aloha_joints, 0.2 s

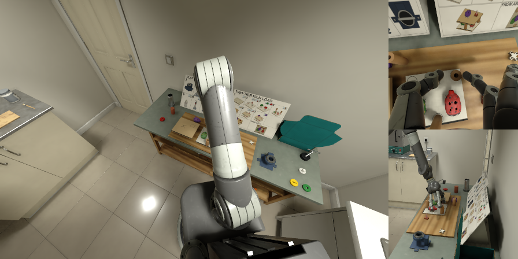R joints -10 41 -21 123 58 -10 78, 583 -170 106, 34 -37 -86, -72 -70 2, 43, tips 0 -34 176, 30 120 161, 0 32 179, -30 123 158. Torso joints 845. Base. Camera 13 145 907, 60 -10 -80, -17 -99 0
[-0.171, 0.721, -0.361, 2.146, 1.011, -0.176, 1.365, 0.28, 0.000, -0.034, 0.176, 0.030, 0.120, 0.161, 0.000, 0.032, 0.179, -0.030, 0.123, 0.158, 0.845, 0.000, 0.000, 0.000]

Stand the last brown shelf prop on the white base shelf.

[-0.139, 0.697, -0.327, 2.101, 0.915, -0.120, 1.279, 0.36, 0.000, -0.041, 0.176, 0.030, 0.124, 0.157, 0.000, 0.039, 0.179, -0.030, 0.124, 0.156, 0.845, 0.000, 0.000, 0.000]
